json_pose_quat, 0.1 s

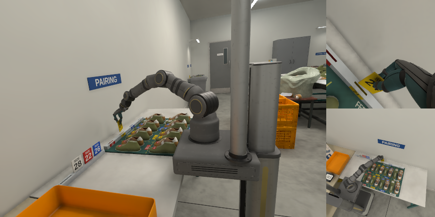R 648 -245 111, 3 -11 -99, 100 0 3, 1, tips 13 32 105, 18 44 106, 4 47 105. Base. Camera 30 733 464, 27 -93 -24, -96 -26 -9
{"arm": {"position": [0.648, -0.245, 0.111], "rotation": [0.050, 0.708, 0.704, -0.030], "gripper": 0.001, "thumb": [0.013, 0.032, 0.105], "index": [0.018, 0.044, 0.106], "middle": [0.004, 0.047, 0.105]}, "base": [0.000, 0.000, 0.000]}

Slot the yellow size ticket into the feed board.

{"arm": {"position": [0.650, -0.247, 0.105], "rotation": [0.051, 0.708, 0.704, -0.029], "gripper": 0.000, "thumb": [0.014, 0.039, 0.103], "index": [0.018, 0.043, 0.105], "middle": [0.004, 0.046, 0.105]}}
